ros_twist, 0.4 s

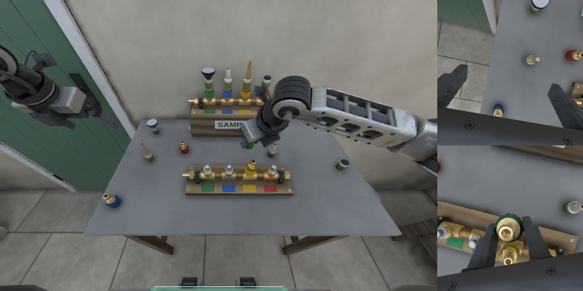R 432 -97 150, 34 16 -93, 44 -90 0, 34. L 426 340 223, 34 0 -94, -1 -100 0, 110. Base. Head 0 49. Camera 118 0 495, 66 0 -75, 0 -100 0

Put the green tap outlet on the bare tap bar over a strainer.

right_twist: {linear: {x: -0.143, y: 0.183, z: -0.034}, angular: {x: 0.00, y: 0.00, z: 0.00}}
right_gripper: {position: 0.024}
left_twist: {linear: {x: 0.000, y: 0.000, z: 0.000}, angular: {x: 0.00, y: 0.00, z: 0.00}}
left_gripper: {position: 0.110}
cmd_vel: {linear: {x: 0.000, y: 0.000}, angular: {z: 0.000}}
head: {pan: 0.00, tilt: 0.00}
